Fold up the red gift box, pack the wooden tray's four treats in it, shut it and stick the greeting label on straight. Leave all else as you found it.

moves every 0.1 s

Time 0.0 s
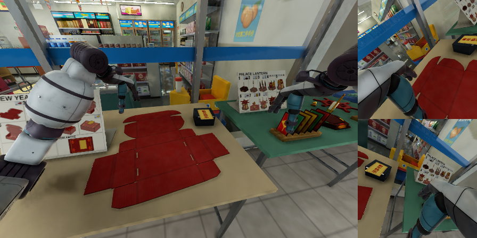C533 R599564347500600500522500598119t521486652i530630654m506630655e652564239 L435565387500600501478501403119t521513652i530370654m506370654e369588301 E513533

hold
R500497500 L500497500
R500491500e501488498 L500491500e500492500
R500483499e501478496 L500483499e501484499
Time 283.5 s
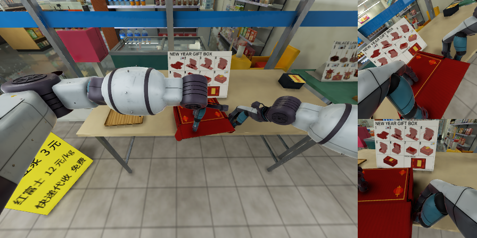C548 R566625350451587491514518597006t521545653i529571654m506571654e664554243 L519607345498600496475495403085t521495653i529390654m505391654e397554320 E500548

Lm502497501
R501501501
R507501502
R516496504 Lm501497501
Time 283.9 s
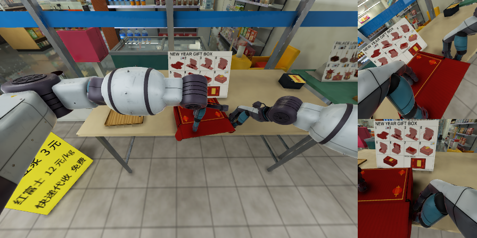C548 R568625350451587491513518598006t521545653i530571654m506571654e664553242 L520607345499600496475495403085t521495653i530389655m506390654e398554320 E500548

R524491505500500500500
R519492504
hold
R501500501 Lm501497501
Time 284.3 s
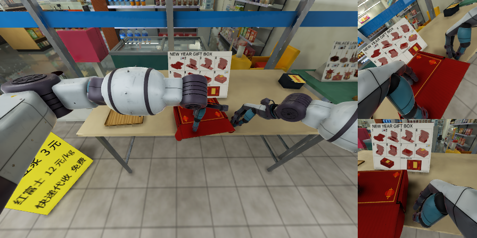C548 R574623351451586491513518598006t521545653i530571654m506571654e665551239 L519607345498600496475495403085t521495653i530389655m506390654e397554320 E500548

hold
Li500500499m501496501
R501501501
hold
R502502502
hold
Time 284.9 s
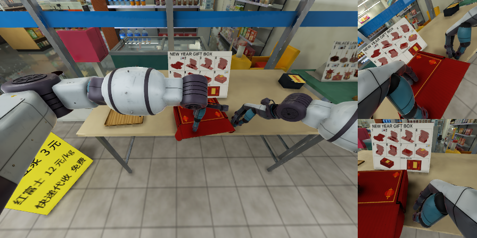C548 R574623351451587491513518598006t521545653i530571654m506571654e665551239 L520607345498600496475495403085t521495653i530389654m506390654e398554320 E500548

Li500500501m500496501
hold
Lm500495501
R496502499499502500500
R486507497497507499500
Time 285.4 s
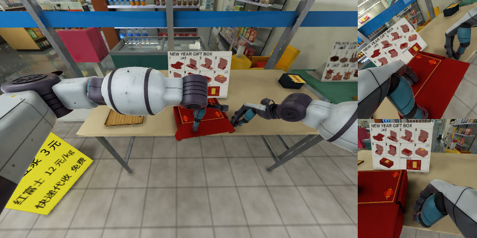C548 R574623351451587491514518597006t521545653i530571654m506571654e665551239 L520607345498600496475495403085t521495653i530389655m506390654e398554320 E500548

R480509496496509499500 Lm501495501
R483507497497505500500 Li500501500
R490504499
R492502499
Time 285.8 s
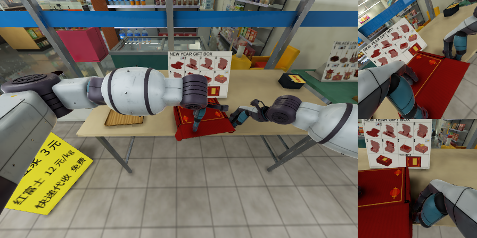C548 R567625350450586492522522595006t521545653i530571654m506571654e664554243 L520607344498600496475495403085t521495653i530389655m506390654e398554320 E500548

R493501499
R494501500
R493501500500500500500
R493502499
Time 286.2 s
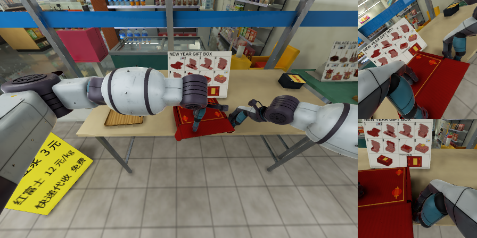C548 R566625350451587492523521595006t521545653i530571655m506571654e663555244 L519607345498600496475495403085t521495653i529389655m506389654e397554320 E500548

R493502499 Li501501500
hold
R498502501
R503502502
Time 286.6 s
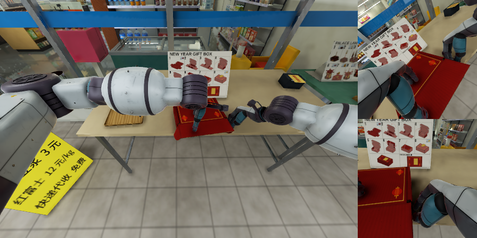C548 R565625349451587492523521595006t521545653i530571654m506571654e663555244 L519607345498600496475495403086t521495653i530390655m505388654e397554320 E500548

R511499503 Lm501498501
R521493504
R523490504e505487489 Li500500499
R514494503
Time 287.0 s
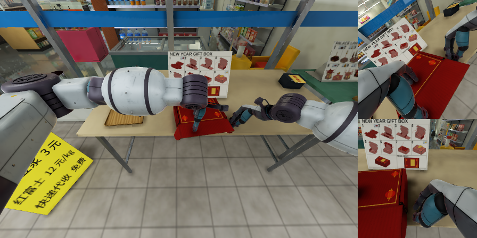C548 R572623350451587492522522595006t521545653i530571654m506571654e665552241 L520607345498600496475495403086t521495653i530390654m506388654e398554320 E500548

Lm501499501
Li500499501
hold
Lm501500502
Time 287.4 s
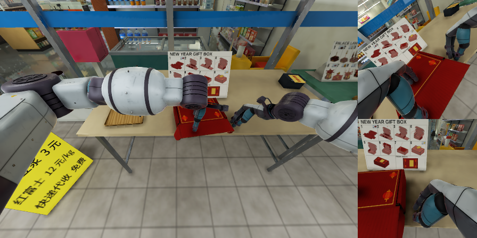C548 R573623351451587492522522595006t521545653i530571654m506571654e665551240 L520607345498600496475495403086t521495653i530389655m506388654e398554320 E500548

hold
R500501500
Lm501500501
Lm501500501
R500500501
Lm501501501
Rt500498500i500502500m500502500
R502495501501499500500t500494500i500506500m500505500
R505488501502497499500t500491500i499509500m500509500
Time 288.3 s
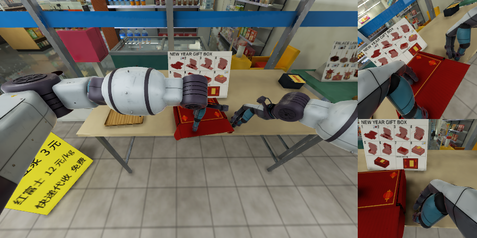C548 R573622350451587492522521595008t521544653i530572654m506572654e665551240 L520607345498600496475496403086t521495653i530389655m506388655e398554320 E500548

R506487500504494499500t500490500i499511500m500510500
R505491500507491499500t500489500i500511500m500511500 Lm501501501
R503494500508489498500t500489500i500511500m500511500 Li499500500
R502494500508489498500t500489500i500511500m500511500
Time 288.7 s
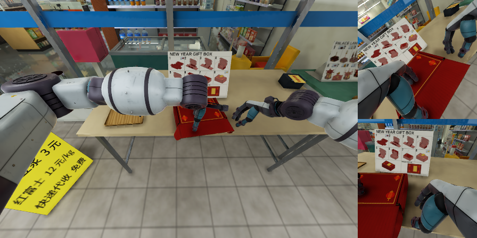C548 R575617351454589494510512599037t521530653i530587654m506587654e666549237 L520607345498600496475496403086t521495653i530389655m506388655e398554320 E500548

R502493500508489499500t500489500i500511500m500511500
R502493500508490499500t500489500i500510500m500511500 Li500501499m501502501
R501494501508490498500t500488500i500510500m500511500
R500494501508489498500t500488500i500511500m500510500
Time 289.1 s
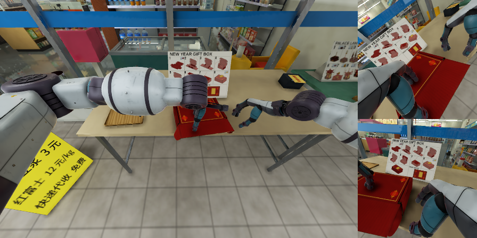C548 R575614351457590498495499600065t521516653i530600654m506601654e667547233 L520607345498600496475496403085t521495653i529390654m506389655e398554320 E500548

R499494501508489499500t501489500i500511500m500510500
R498494501508489499500t501489500i500511500m500511500 Li500499501
R497494502508490499500t500489500i500511500m500511500
R495495502508490498500t500491500i500509500m500509500
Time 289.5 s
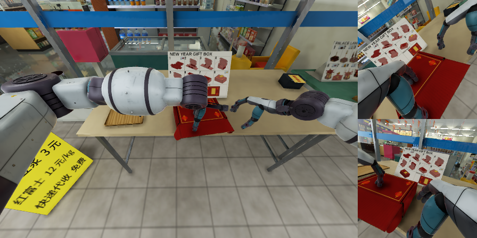C548 R574611351459591503478487597093t521501653i530615655m506615654e667546232 L520607345498600496475496403086t521495653i529389655m506389654e398554320 E500548

R494496501508489498500i500505500
R494496501508489499500
R495497502509489499500
R494498502508489499500 Lm501503501
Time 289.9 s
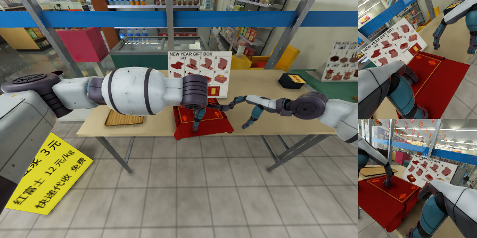C548 R572609352461592508462476590104t521496653i530620655m506620654e667547232 L520607345498600496475496403086t521495653i529389655m506389655e398554320 E500548

R493498502508490498500
R493498502508490498500 Li501500499
R493499501508489499500
R494500501508489499500
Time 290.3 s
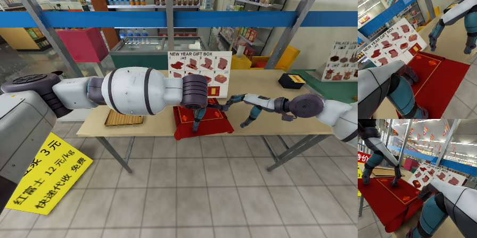C548 R569608352462591513448467579104t521496653i530620655m506620654e667548233 L520607345498600496475496403086t521495653i530389654m506389655e398554320 E500548

R494499501508489498500 Lm501503500
R493499501508489498500 Li499500501
R492500501508490498500e498504506
R493500502508490499500e498502507
